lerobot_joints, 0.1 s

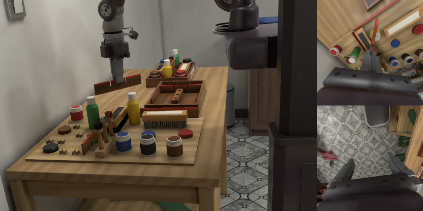R joints -7 -5 10 130 0 45 7, 311 -158 354, 0 0 -100, 0 100 0, 94. L joints 77 32 22 101 -1 24 57, 145 563 179, 0 2 -100, -73 -68 -1, 4. Torso joints 810. Base. Camera -994 297 480, 94 11 -33, 9 -99 -8
{"right_j1.pos": -6.6, "right_j2.pos": -4.6, "right_j3.pos": 10.5, "right_j4.pos": 129.6, "right_j5.pos": -0.1, "right_j6.pos": 44.6, "right_j7.pos": 6.7, "right_grip.pos": 100, "left_j1.pos": 76.9, "left_j2.pos": 31.9, "left_j3.pos": 21.9, "left_j4.pos": 101.2, "left_j5.pos": -0.9, "left_j6.pos": 24.1, "left_j7.pos": 57.0, "left_grip.pos": 4, "t1.pos": 810.2, "forward.pos": 0.0, "left.pos": 0.0, "turn_left.pos": 0.0}

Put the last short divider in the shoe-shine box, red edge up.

{"right_j1.pos": -6.6, "right_j2.pos": -4.6, "right_j3.pos": 10.5, "right_j4.pos": 129.6, "right_j5.pos": 0.0, "right_j6.pos": 44.6, "right_j7.pos": 6.6, "right_grip.pos": 100, "left_j1.pos": 70.8, "left_j2.pos": 29.1, "left_j3.pos": 23.8, "left_j4.pos": 105.3, "left_j5.pos": 0.3, "left_j6.pos": 21.2, "left_j7.pos": 52.0, "left_grip.pos": 0, "t1.pos": 810.2, "forward.pos": 0.0, "left.pos": 0.0, "turn_left.pos": 0.0}
